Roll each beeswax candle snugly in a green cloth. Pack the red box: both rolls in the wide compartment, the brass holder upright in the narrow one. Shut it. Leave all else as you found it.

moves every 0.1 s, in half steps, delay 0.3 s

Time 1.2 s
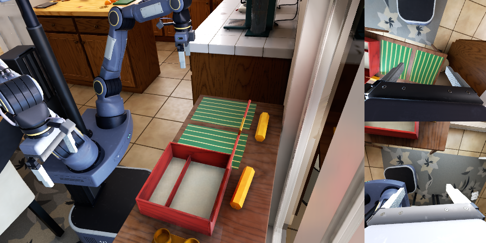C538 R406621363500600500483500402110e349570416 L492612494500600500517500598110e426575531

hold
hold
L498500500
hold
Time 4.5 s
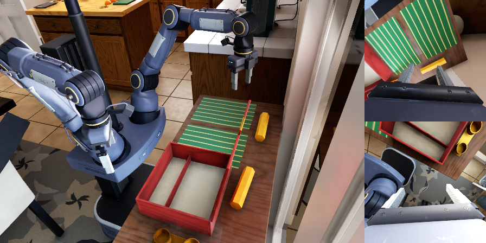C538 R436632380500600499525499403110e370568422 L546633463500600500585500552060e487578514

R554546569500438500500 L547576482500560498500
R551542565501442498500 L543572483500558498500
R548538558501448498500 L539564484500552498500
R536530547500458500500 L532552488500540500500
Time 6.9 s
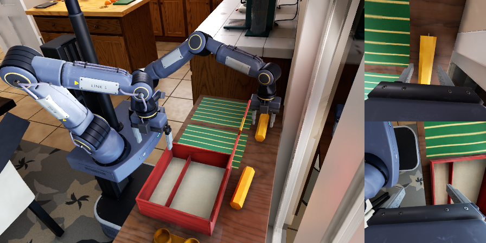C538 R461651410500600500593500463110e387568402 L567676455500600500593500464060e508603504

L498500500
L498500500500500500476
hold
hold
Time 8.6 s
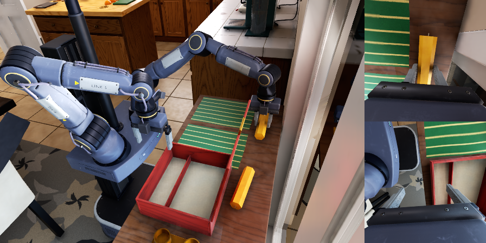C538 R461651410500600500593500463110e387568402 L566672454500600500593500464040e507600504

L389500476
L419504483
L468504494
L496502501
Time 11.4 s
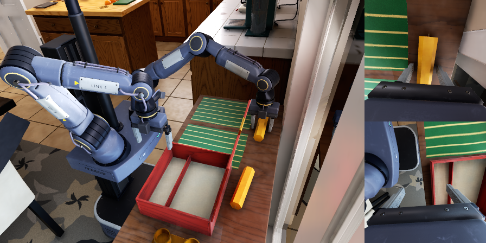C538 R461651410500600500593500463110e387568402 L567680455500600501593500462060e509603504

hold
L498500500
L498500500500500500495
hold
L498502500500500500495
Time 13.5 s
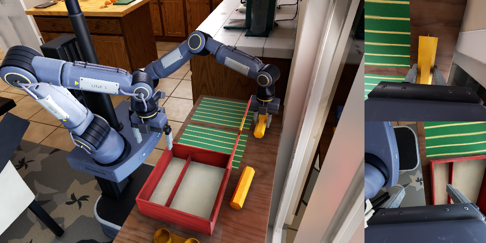C538 R461651410500600500593500463110e387568402 L566674455500600501593500462039e507602504

L392500473498500500500
L388502472
L390502474
L391502476
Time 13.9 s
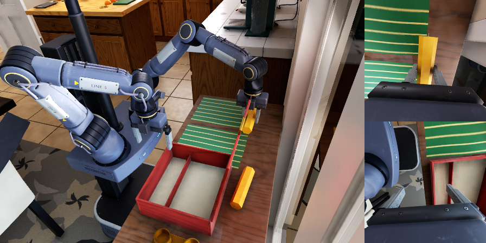C538 R461651410500600500593500463110e387568402 L547666450501600500593499462039e498589508

L389504476
L393504475
L397504474
L406508478
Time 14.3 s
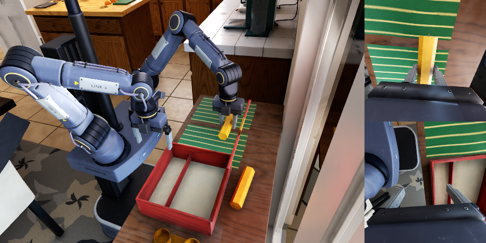C538 R461651409500600500593500463110e387568402 L524667444501600500593499462039e489581509

L437524487
L474536494
L492528500500498502500
hold
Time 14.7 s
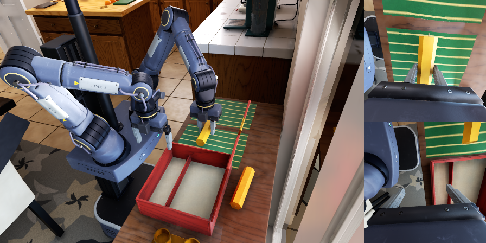C538 R461651409500600500593500463110e387568402 L507668440501600500593499462039e484577507

hold
hold
hold
L500502500
L500502502
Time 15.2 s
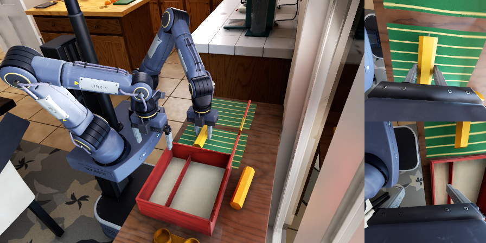C538 R461651409500600500593500463110e387568402 L505672439500600500593500463039e484578505

hold
L500500502
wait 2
L498520500
L498536499
L498538500498500500500
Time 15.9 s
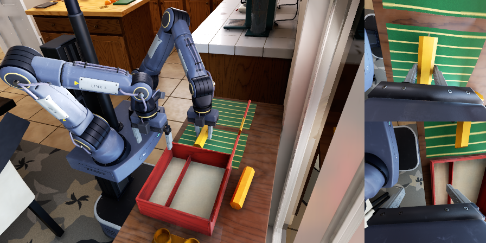C538 R461651409500600500593500463110e387568402 L505672439500600500593500463039e485578505

L498530500498500499519
L499518502
L499506502500500500500
L499502502
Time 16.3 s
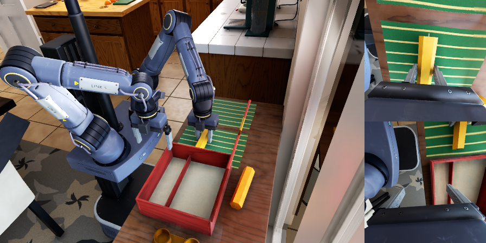C538 R461651409500600500593500463110e387568402 L505679439500600500593500463039e487580503

hold
hold
hold
hold
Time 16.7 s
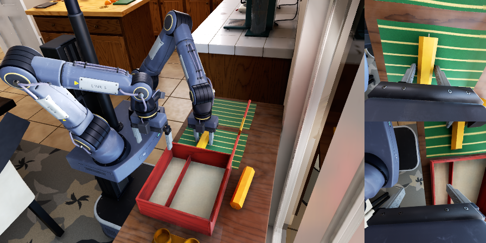C538 R461651409500600500593500463110e387568402 L505680439500600500593500463056e487580503

L500478500
L500452500
L506432492496500501500
L517430479489502505500
L544458452478504510500
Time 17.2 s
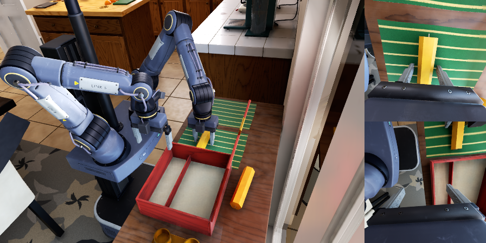C538 R461651409500600500593500463110e387568402 L505677439500600499593500463058e485579504

L567488430467504516500
L576508417461504518500
L578510415459504518500
L576508415459506516500
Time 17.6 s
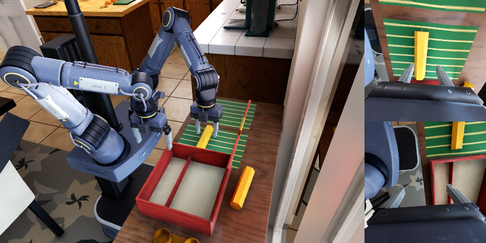C538 R461651410500600500593500463110e387568402 L512665432495599488592500461058e490582506

L578508415459506516500
L574506418461504516500
L568504425465504515500
L553504441470504514500
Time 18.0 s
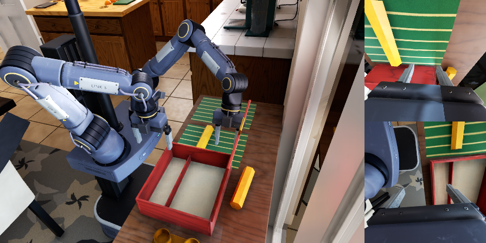C538 R461651409500600500593500463110e387568402 L526667416483592464591501458058e501593504

L537504460480502509500
L517502479488500503500
hold
hold
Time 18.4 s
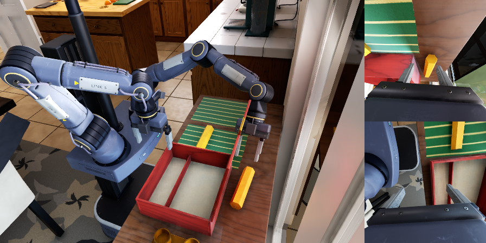C538 R461651409500600500593500463110e387568402 L542667400470576443589501455058e512615495

hold
hold
hold
L497500503
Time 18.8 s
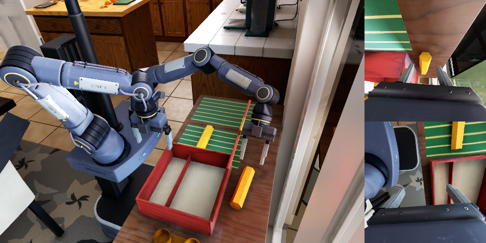C538 R461651409500600500593500463110e387568402 L543667398470574440589499455058e512616494

hold
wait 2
L491518488
L484534475500500502500
L478544468
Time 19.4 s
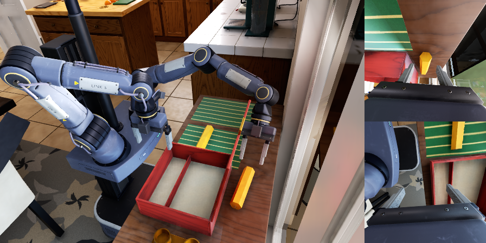C538 R461651409500600500593500463110e387568402 L543667398470574440589499455058e512616494

L483542471
L484536475
L489524482
L494512491
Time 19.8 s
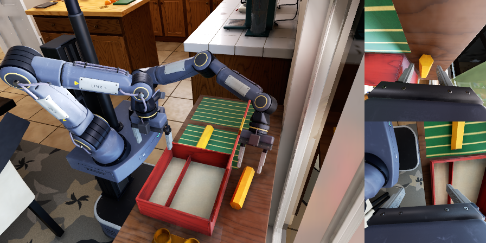C538 R461651409500600500593500463110e387568402 L540675392469574441589501455058e512620490

hold
hold
L499500502500500500493
hold
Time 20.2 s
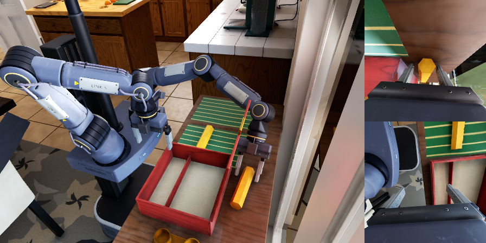C538 R461651409500600500593500463110e387568402 L538678389469574440589500455058e512622488

hold
L499502502500500500493
hold
L499502502500500500493
hold
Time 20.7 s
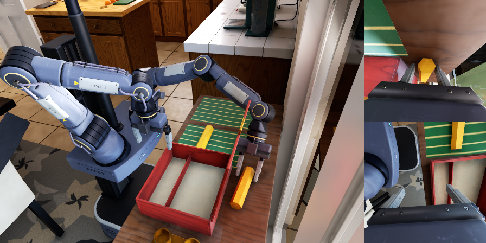C538 R461651409500600500593500463110e387568402 L538678389469574441589501455045e512622488

L499500502500500498493
hold
L499500502500500500500
hold
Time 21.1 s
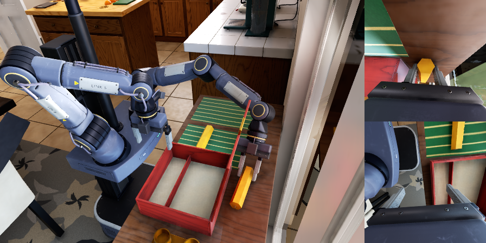C538 R461651409500600500593500463110e387568402 L538678389469574441589501455039e512622488

hold
L505484511
L513470526
L528472555
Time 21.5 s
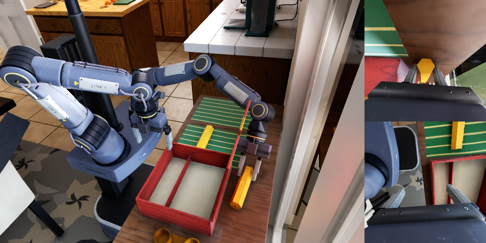C538 R461651409500600500593500463110e387568402 L538678390469574441589500455039e512622488

L539486581
L547492596
L545494598
L538494602
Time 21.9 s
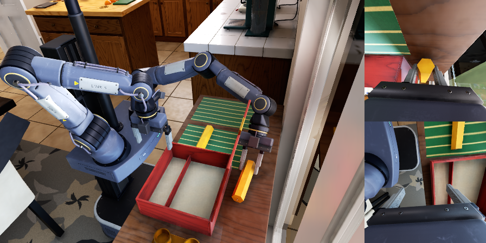C538 R461651409500600500593500463110e387568402 L543674398470575441589500455039e514618496

L524494603
L505492610498498500500
L484490611
L472490610500498500500e476456603
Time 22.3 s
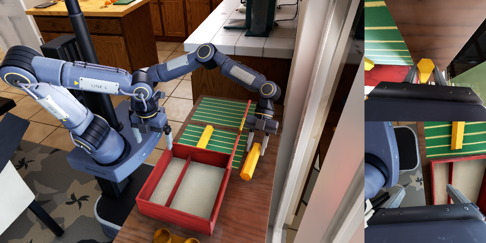C538 R461651409500600500593500463110e387568402 L551673418470575441589500455039e516615511

L467490609500496500500
L468492605
L467492607500498502500
L467492607500498502500
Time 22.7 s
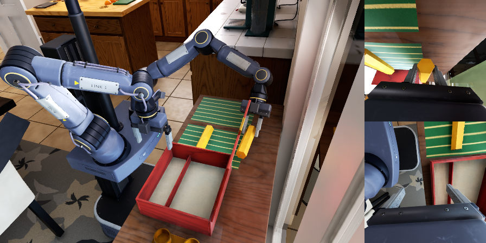C538 R461651410500600500593500463110e387568402 L549671439471574440590500456039e513608528

L467492607500496500500
L468490605
L468490605500498500500
L469492607500496500500
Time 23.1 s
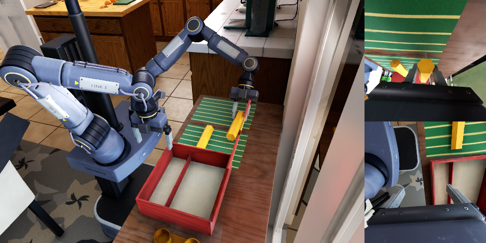C538 R461651410500600500593500463110e387568402 L541669464473574439591500459039e500597550

L467492607
L468494605500498502500
L470498596499498502500
L482518560
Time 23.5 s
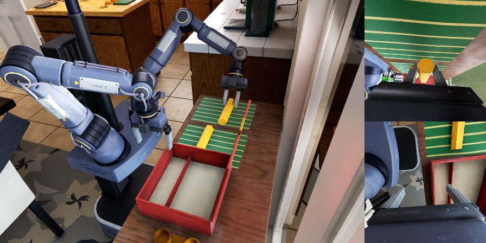C538 R461651410500600500593500463110e387568402 L535667486475574438592499461039e487591560

L492534525
L497528505
hold
hold
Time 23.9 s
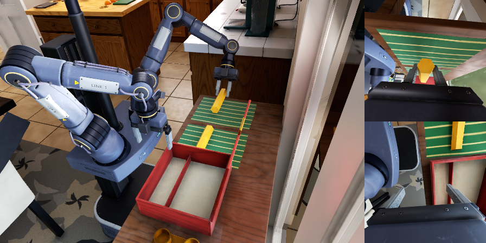C538 R461651410500600500593500463110e387568402 L530668503475574438593500462039e481589565

hold
hold
hold
hold
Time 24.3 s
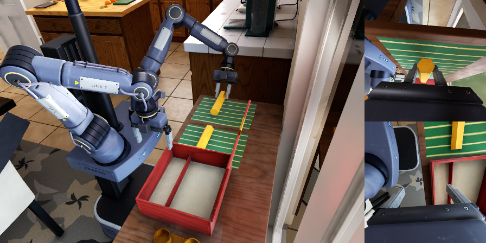C538 R461651410500600500593500463110e387568402 L530671503475574438593500462039e482590565

L500500498
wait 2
L498500499
hold
L498510499
L496526501500498500500
L496536501
L496534501
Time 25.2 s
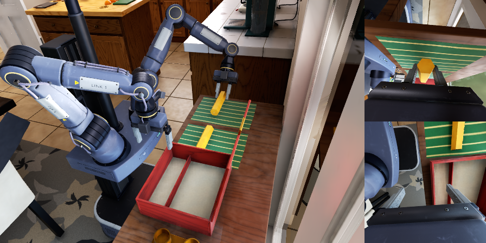C538 R461651410500600500593500463110e387568402 L530671503475574438593500462039e482590565

L498524499500500498519
hold
hold
hold
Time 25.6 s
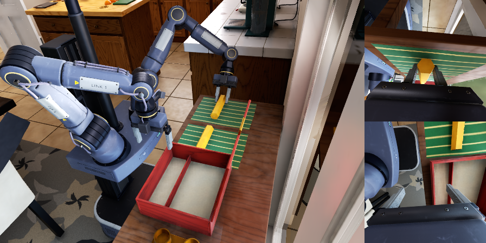C538 R461651410500600500593500463110e387568402 L530677503475574438593500463039e484592566

hold
hold
hold
hold
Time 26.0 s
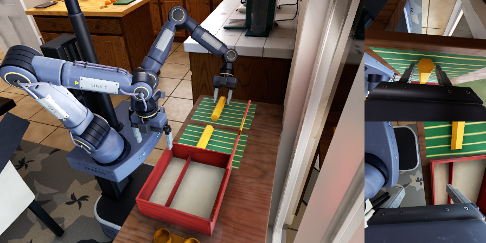C538 R461651410500600500593500463110e387568402 L530678503476574438593499463058e484593566

R507506519500500500460
R516512541500500500460
R526518562500500500460
R534522578500500500460 L499498502
R539524589500500500460 L503486512
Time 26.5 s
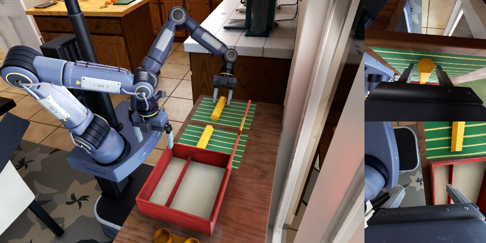C538 R463652414500600500593500463107e390568400 L530678503476574437593499463058e484593566

R540524593500500500460 L506468523502500500493
R539524591501500498460 L498448523504500499500
R539524591501500498466 L481438521506500499500
R540524593 L449450525515500494493
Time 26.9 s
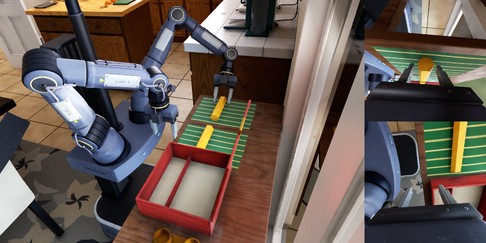C538 R471657432499600499593500463060e408569396 L531675505476575438593499463058e483591566

R540524593 L423472530522500490500
R539524591 L417490531532500488493
R539524589 L432502525540502486500
R541524589 L453514518545502483493
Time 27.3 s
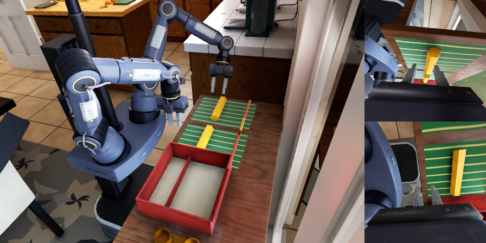C538 R480661452500600500593500463026e429573400 L521665511479581446593499463044e468579561

R541524591 L468524512549500482500
R539524591 L478524510547500482495
R538526587 L482522509541500484500
R532532572 L485528506532500488500
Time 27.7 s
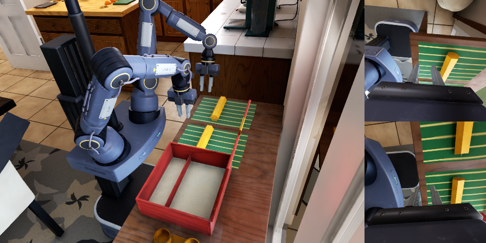C538 R487666468500600500593500463026e443577409 L511666515488595470593500463030e456570552

R521538552 L488536503522500490500
R511542528 L494542500511500495500
R502540508 L496540499
R500526498 L498526499
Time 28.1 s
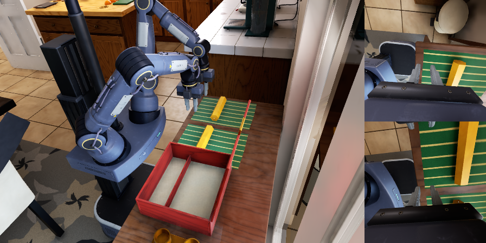C538 R495673487500600500593500463026e457585426 L508673517499600499593500463025e454569550

hold
R498502499
hold
L498502500
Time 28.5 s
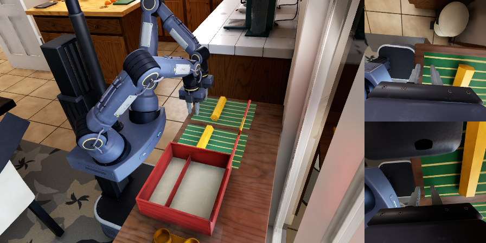C538 R496678488500600500593500463026e459587427 L508678517500600500593500463025e458571552

R498508500 L498508500
R498514500500502502500 L500514500500502498500
R498514499 L500514500
R498508499 L498508500
R498508499 L498506499
R498508500 L498506499
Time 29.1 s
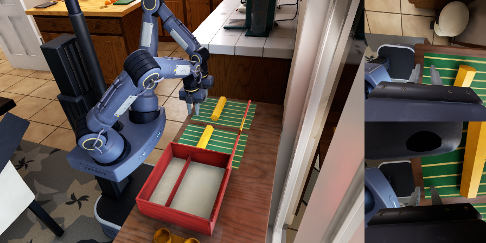C538 R496680488500600500593500463026e460588428 L508679517500600500593500463025e459571552

R498508500 L498508499
R498508499500500500494 L498508499502500500494
hold
L498506499500500502500
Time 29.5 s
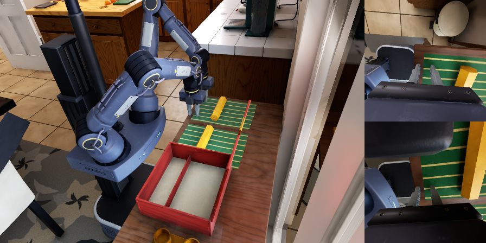C538 R496681488500600500593500462026e460588428 L508681517501600500593499462025e460572552

hold
R496506501500500502494
L496506501500500500494
R496506499500500500495
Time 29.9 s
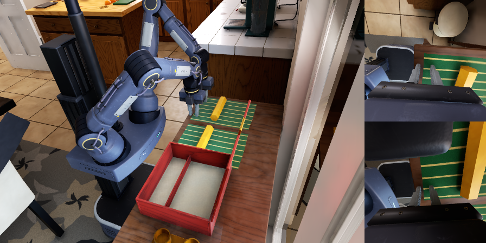C538 R496681488500600500593500462020e460588428 L508681517501600500593499462020e461572552

L494506501500500502495
R496506499500498502497
L496506499500500502497
R496506499500500500497
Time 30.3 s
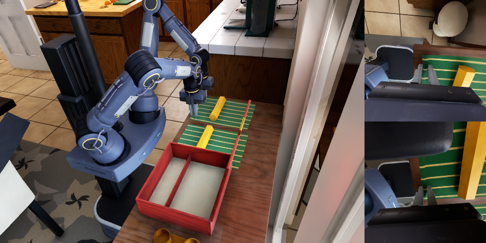C538 R496681488500600500592500462009e460588428 L508681517501600500593499462008e460572552

R496508499 L496506501500500500497
hold
hold
R496506499 L496506499502500501504
